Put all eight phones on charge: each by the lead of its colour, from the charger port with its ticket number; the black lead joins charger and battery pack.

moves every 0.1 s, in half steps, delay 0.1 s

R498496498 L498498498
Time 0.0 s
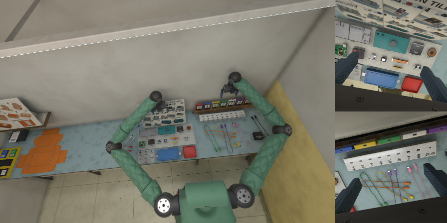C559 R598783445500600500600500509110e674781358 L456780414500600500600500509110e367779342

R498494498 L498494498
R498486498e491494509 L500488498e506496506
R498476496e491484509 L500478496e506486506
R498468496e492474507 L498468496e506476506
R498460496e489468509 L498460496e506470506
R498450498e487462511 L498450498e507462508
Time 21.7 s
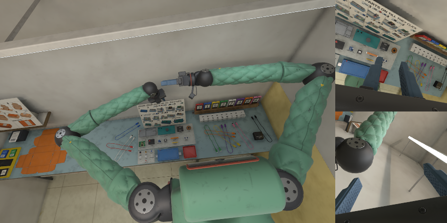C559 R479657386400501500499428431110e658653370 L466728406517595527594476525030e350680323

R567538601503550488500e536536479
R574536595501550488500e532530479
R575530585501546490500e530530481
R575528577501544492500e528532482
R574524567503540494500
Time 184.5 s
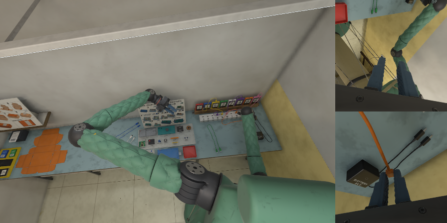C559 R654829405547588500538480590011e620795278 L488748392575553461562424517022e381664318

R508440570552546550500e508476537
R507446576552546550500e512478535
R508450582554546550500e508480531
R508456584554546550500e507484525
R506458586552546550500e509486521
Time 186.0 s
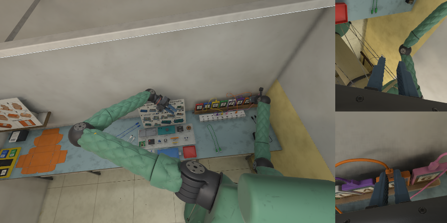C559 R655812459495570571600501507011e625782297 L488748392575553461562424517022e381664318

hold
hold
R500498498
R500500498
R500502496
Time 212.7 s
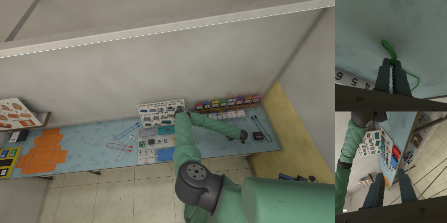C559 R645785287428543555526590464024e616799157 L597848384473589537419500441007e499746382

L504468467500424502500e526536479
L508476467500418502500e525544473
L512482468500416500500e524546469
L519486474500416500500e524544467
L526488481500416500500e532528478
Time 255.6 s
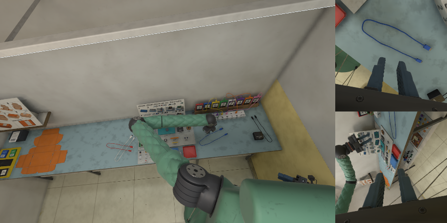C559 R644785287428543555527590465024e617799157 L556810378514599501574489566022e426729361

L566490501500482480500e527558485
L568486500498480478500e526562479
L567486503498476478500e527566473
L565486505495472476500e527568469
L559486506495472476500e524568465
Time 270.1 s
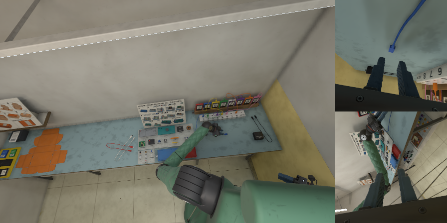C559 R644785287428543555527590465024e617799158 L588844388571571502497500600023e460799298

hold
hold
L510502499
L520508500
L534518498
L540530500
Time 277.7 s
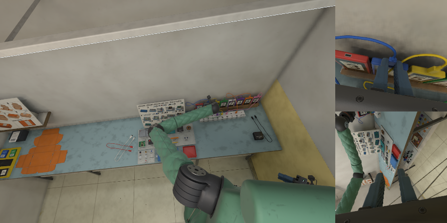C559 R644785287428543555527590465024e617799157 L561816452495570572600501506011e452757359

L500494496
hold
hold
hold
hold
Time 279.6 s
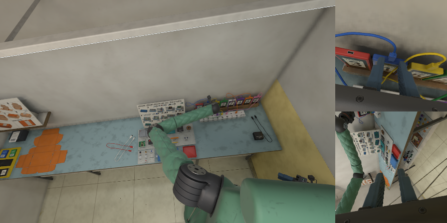C559 R644785287428543555527590465024e616799157 L561814449495571571600501506024e450756359

L509470396e480506484
L507472384e482510480
L507476384e485512477
L509482382e489516477
L509484382e494520479
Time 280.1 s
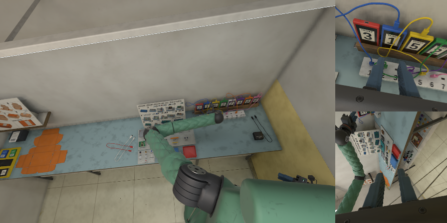C559 R644785287428543555527590465024e617799157 L562807426495571571600500506024e443757354

L509486380e498522478
L508486390e502522480
L507490401e504522479
L506492427e506520485
L505494455e507514491
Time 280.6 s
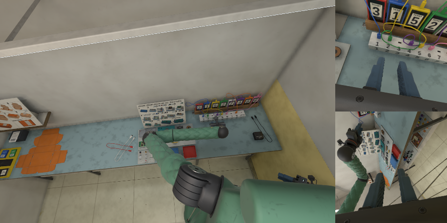C559 R644785287428543555527590465024e617799157 L564803393496571571600500506024e442762348

L504496477
hold
hold
hold
hold
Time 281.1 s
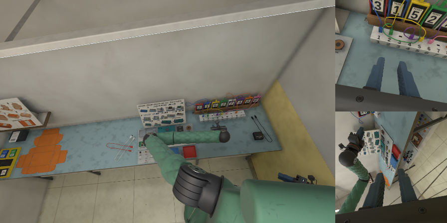C559 R644785287428543555527590465024e617799158 L565803387495571571600501506024e442764346

hold
L498498498
hold
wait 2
B500501501
B499505505
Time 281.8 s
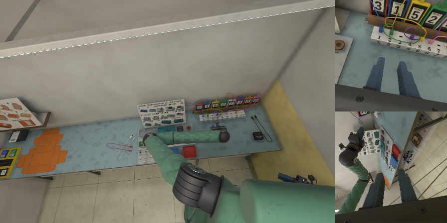C559 R644785287428543555527590465024e617799157 L565803388495571571600501506024e442764346

B499511510
B498518516
B497524522
B496529528
L496498498 B495535532
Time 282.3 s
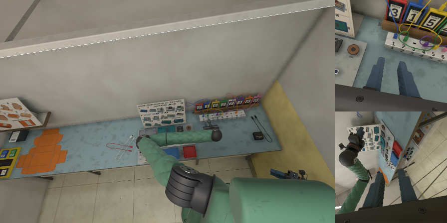C559 R632785295425543550528590466024e613799163 L547803390491571570599501512024e429764343

B494540536
B494544541
B493548546
B492552548
B492555551
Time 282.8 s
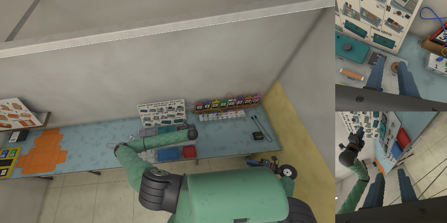C559 R598785312418543538533590471024e599799177 L499803393480571568596501527024e392764329

B491556552
B490559556
B491558555
B491560555
B491560555
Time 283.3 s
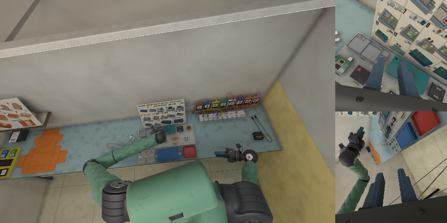C559 R553785325413543523538590477024e577799194 L441803387469571563590501544024e344764302

B491558554
B491556553
B491553550
B492552548
B493547543
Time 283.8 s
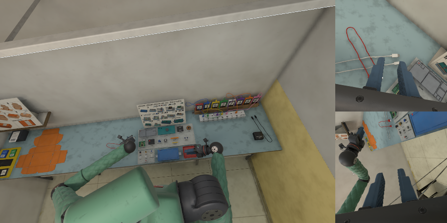C559 R498785329410543504542590486024e552799206 L375803366456571555578500562024e302764265

B493544541
B495538535
B496533531
B496528526
B497522520
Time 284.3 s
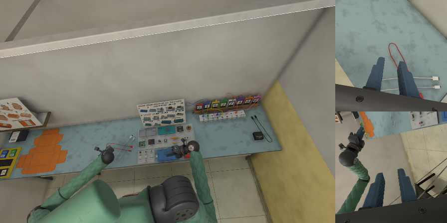C559 R463785326410543491544590492024e533799212 L336803346449571549569501572024e276764235

B498516515
B499510510
hold
hold
hold
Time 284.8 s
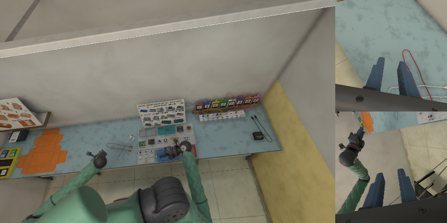C559 R453785324411543487544590494024e526799214 L326803339447571546566501575024e269764223

hold
hold
hold
L497504510500502500500
L493510525496504499503
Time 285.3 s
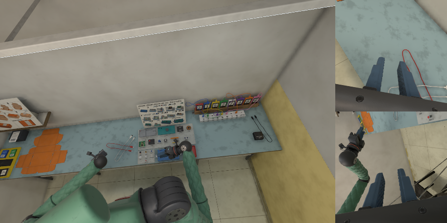C559 R453785324411543488544590494024e526799214 L326803339447571547566501575024e269764223

L488520544488514496500
L482528560478528492496
L476538571466544488500e475460544
L472546580455556482491e472448560
L471554581449564480500
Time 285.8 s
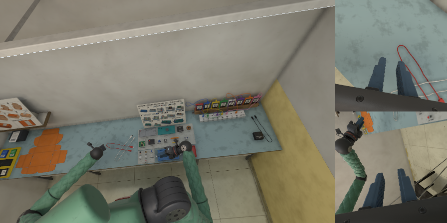C559 R453785325411543488544590494024e526799214 L321812355463583542583509555018e266759230

L472560580447568480500
L476564571449564480500
L480568563451560481500
L485568547463548486500
R504498498 L491566534473534489503
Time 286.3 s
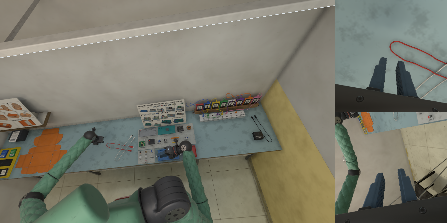C559 R453785325411543488544590494024e526799213 L313831374496599509600505496018e267751253

L495552516485518496500
L499534504496508499500
L501516498500502500495
hold
hold
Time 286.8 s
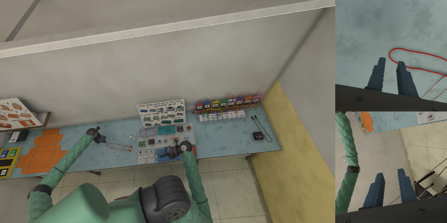C559 R453785324411543488544590494024e526799213 L312842378500600500599500483021e273754262

hold
L501498498
hold
hold
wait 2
L501496498
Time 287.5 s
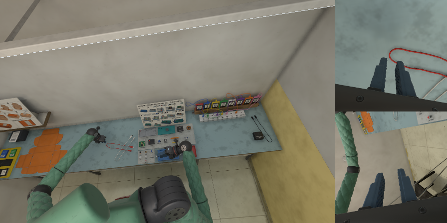C559 R453785325411543488544590494024e526799213 L312842378500600500599500483016e273754262

L500496497
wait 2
L501496498
hold
L501498498500500500503
L501508498500498500500
L501520496500496500497
L501536493500494500500
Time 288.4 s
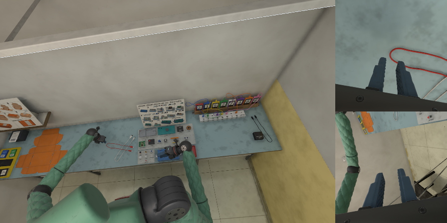C559 R453785325411543488544590494024e526799213 L312842378500600500599500484019e273754262

L501548493499492502500
L502548494
L503538497e517514511
L501526498502498501500e511508512
L500514500
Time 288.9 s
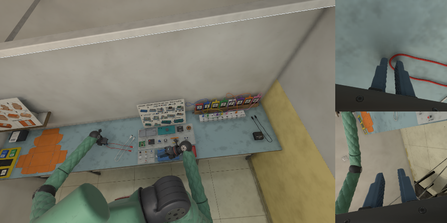C559 R453785325411543488544590494024e526799213 L312854376500600499599500488014e277758262

L501506498
hold
hold
L501498498500500500495
hold
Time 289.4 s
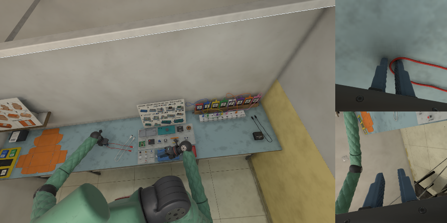C559 R453785325411543488544590494024e526799213 L312857377499600500599500489014e278759263

hold
L501498498500500500497
hold
L501496498500500500497
hold
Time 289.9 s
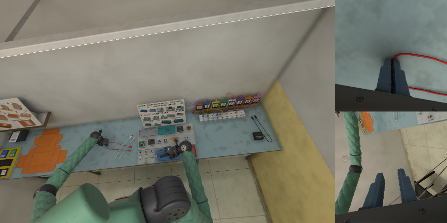C559 R453785325411543488544590494024e526799213 L312857377500600500599500489003e278759263

hold
L501498498500500500505
hold
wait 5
L503494497
L504490498
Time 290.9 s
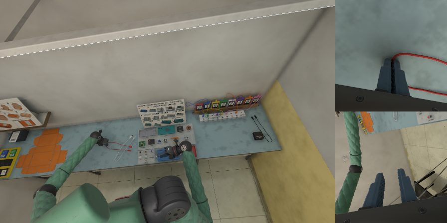C559 R453785325411543488544590494024e526799213 L312857377500600500599500489003e278759263

L510482498500498500500
L515472497500496500500
L522462495500492500500
L528452494500488500500
L536442490500482500500
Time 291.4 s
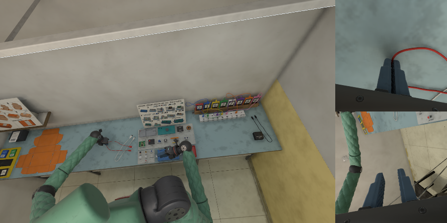C559 R453785325411543488544590494024e526799213 L315850376500600500600500493003e277758262

L543434491500476500500
L553424489500470500500
L558420488500466500500e501496508
L564416487500464500500
L567420487498466499500
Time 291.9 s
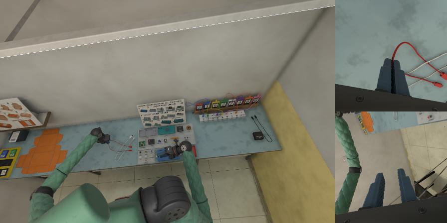C559 R453785325411543488544590494024e526799213 L328831373500600500598500519003e275757260

L574418488498468499500
L574422488500474500500
L574424488500480500500
L575424486500484500500
L572424486500490500500e520496536
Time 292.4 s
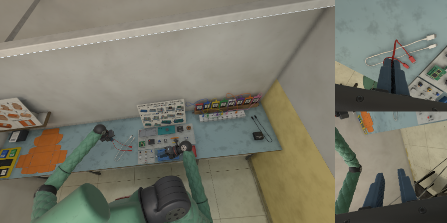C559 R453785325411543488544590494024e526799213 L348811370500600500590500543003e278759264

L567422487498494499500
L552424490
L535428492
L519432495
L507438498e489464530
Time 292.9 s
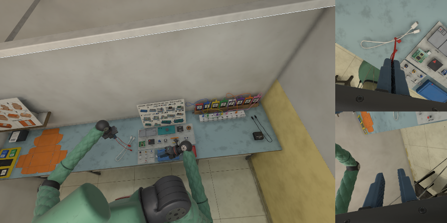C559 R453785325410543488544590494024e526799213 L362791368501600500588500547003e282757272

L496448499e475446528
L487454500e477454520
L482468501500500500500
L479476501
L484484500
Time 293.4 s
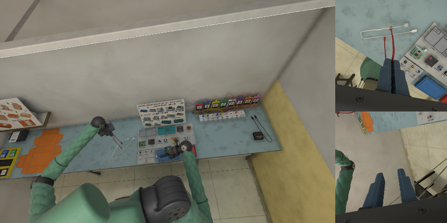C559 R453785325410543488544590494024e526799213 L359779369500600500588500547003e277747276

L493490499
hold
hold
L500498497
hold
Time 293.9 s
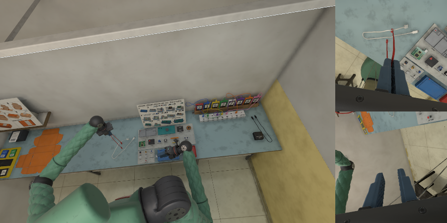C559 R453785325411543488544590494024e526799213 L358778369500600500588500547003e276746276

hold
hold
hold
hold
hold
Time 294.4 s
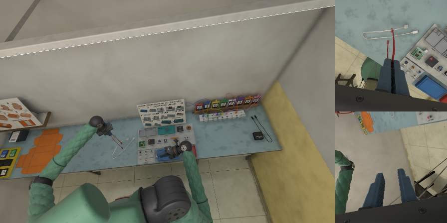C559 R453785325411543488544590494024e526799213 L357778369500600500588500547003e276746276

hold
hold
hold
hold
hold
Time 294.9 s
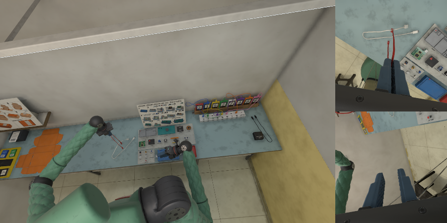C559 R453785325411543488544590494024e526799213 L357778369500600500588500547003e276746276

hold
hold
L504496495500494500500e499492504
L506496492500486500500e495486506
L510496485500474500500e492484507
L515498478500460500500
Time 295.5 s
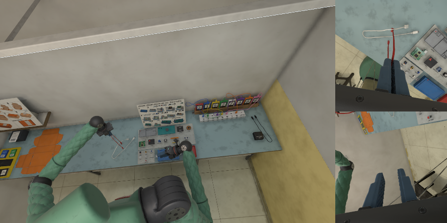C559 R453785325411543488544590494024e526799213 L358778368500600500586500551003e275745276

L520498472500446500500e498500499
L522498469500438500500e497492500
L520496472500444500500e501502498
L517498475500454500500e508516496
L512498482500468500500e506510499
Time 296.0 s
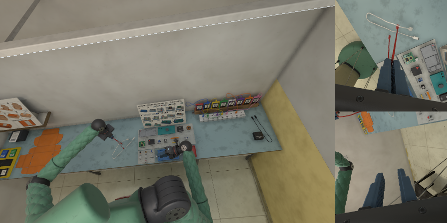C559 R453785325411543488544590494024e526799213 L362778362500600500557500582003e274744275

L508496491500480500500e499494504
L505496494500490500500e498492506
hold
hold
hold
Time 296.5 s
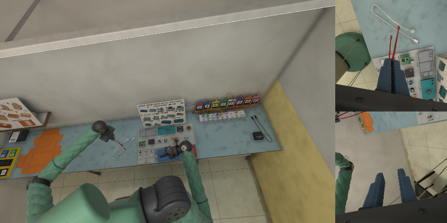C559 R453785325411543488544590494024e526799213 L365778359500600500537500593003e274744275

hold
hold
hold
hold
hold
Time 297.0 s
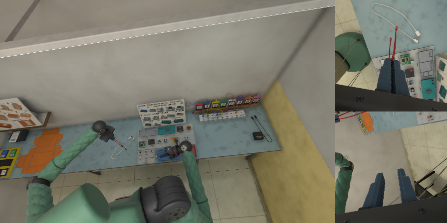C559 R453785325411543488544590494024e526799213 L365778359500600500538500593003e274744275

hold
hold
hold
hold
hold
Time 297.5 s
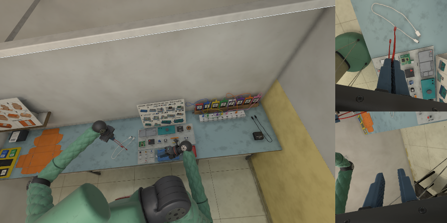C559 R453785325411543488544590494024e526799213 L365778359500600500538500593003e274744275

hold
hold
hold
hold
hold
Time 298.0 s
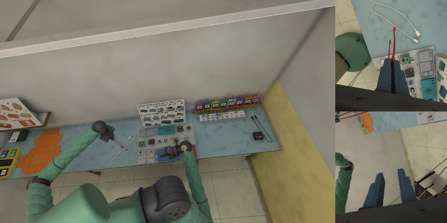C559 R453785325411543488544590494024e526799213 L365778359500600500538500593003e274744275

hold
hold
hold
hold
L501496498500504500500
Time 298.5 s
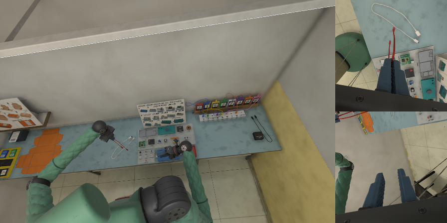C559 R453785325411543488544590494024e526799213 L365778359500600500538500593003e274744275

L501494498500508500500
L500492497500514500500
L500490497500520500500
L501486498500526500500
L503484497500532500500
